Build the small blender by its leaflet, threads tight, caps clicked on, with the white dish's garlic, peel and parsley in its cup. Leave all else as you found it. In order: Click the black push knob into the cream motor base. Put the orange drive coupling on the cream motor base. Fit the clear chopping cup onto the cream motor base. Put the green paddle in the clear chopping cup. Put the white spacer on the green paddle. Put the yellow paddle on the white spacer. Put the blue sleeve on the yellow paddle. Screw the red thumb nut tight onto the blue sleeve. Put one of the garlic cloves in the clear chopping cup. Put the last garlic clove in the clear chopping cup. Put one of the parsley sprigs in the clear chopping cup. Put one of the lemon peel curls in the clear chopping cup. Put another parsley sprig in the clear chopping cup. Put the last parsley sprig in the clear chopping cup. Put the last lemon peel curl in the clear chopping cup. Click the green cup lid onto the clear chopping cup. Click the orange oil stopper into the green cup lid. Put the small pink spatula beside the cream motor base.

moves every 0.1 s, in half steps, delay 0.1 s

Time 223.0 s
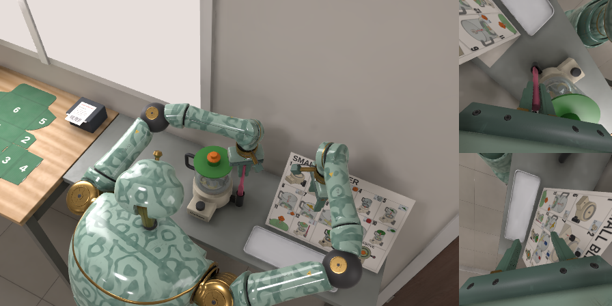C551 R578762416499600500490500600060e577723345 L526784452500600499402499482012e454728465

L500552500
L500540500
L498526499
L498516499
hold
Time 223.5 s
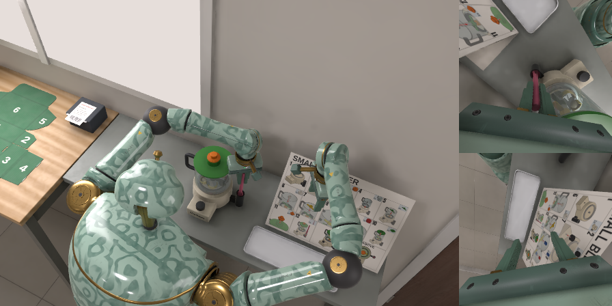C551 R578762416499600500490500600060e577723345 L526793452500600499402499482012e455733467

hold
hold
L498498499500500500514
hold
hold
hold
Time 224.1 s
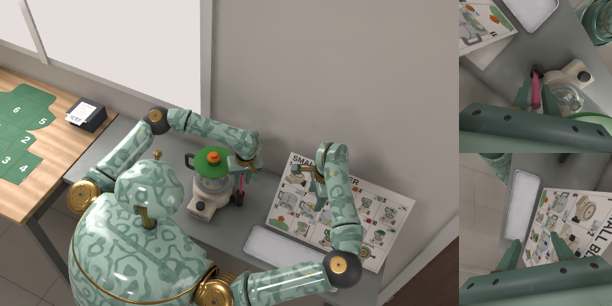C551 R578762416499600500490500600060e577723345 L526794453500600499402499482026e455733467

L498492499
L498478499
L500458500
L500438500
L497430495500502500503
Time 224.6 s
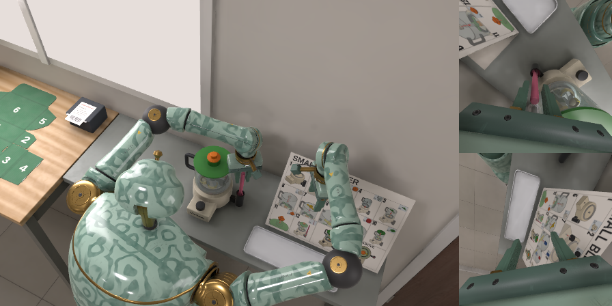C551 R578762416499600500490500600060e577723345 L526790453500600499402499482026e454731466

L493436486500506500500
L483448467500512500508e489472491
L471458441503518500500e482470493
L460468421503522500507e484468491
L453478407502524501500e485470490
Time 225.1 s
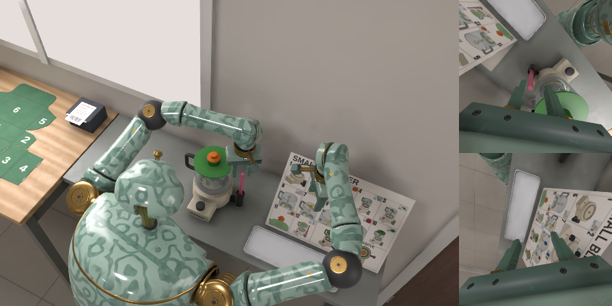C551 R578762416499600500490500600060e577723345 L523775446500600500401500490037e452722463

L451490403500522500508e491476489
L453500405500522500500e496482489
L459504418499522502508
L466502435499520502500
L478504455499516502500
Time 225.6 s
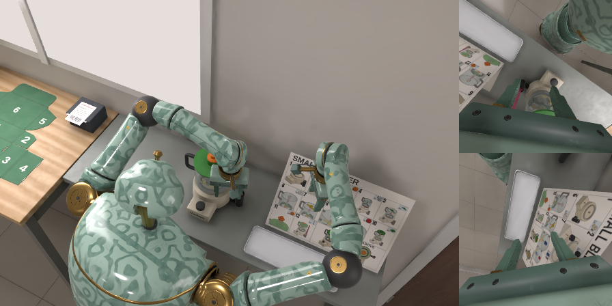C551 R578762416499600500490500600060e577723345 L512772423501600501401500510060e450716460

L488502474500512500500
L493500489500508500500
hold
hold
hold
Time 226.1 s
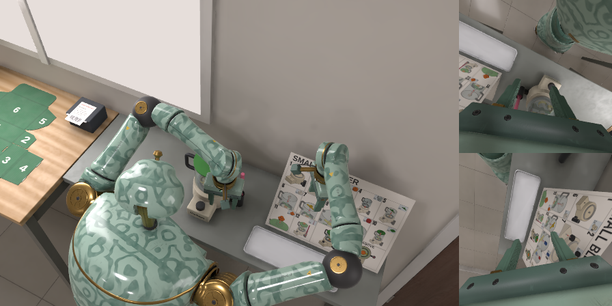C551 R578762416499600500490500600060e577723345 L509772416500600501402500520060e450716459

hold
hold
hold
hold
hold
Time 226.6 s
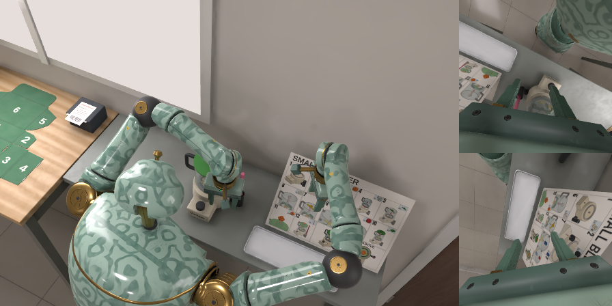C551 R578762416499600500490500600060e577723345 L509772416500600501402500520060e450716459

hold
hold
hold
hold
hold
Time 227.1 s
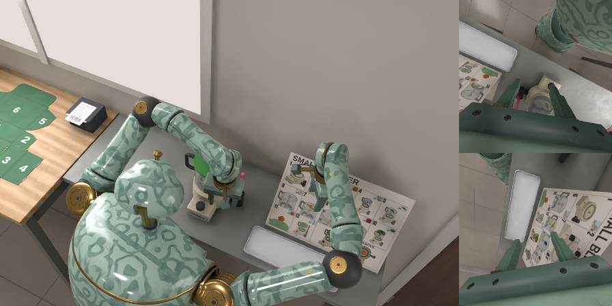C551 R578762416499600500490500600060e577723345 L509772416500600501402500519060e450716459

hold
hold
hold
hold
hold
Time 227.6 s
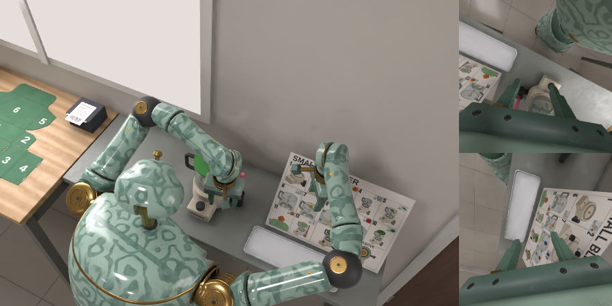C551 R578762416499600500490500600060e577723345 L509772416500600501402500519060e450716459

done
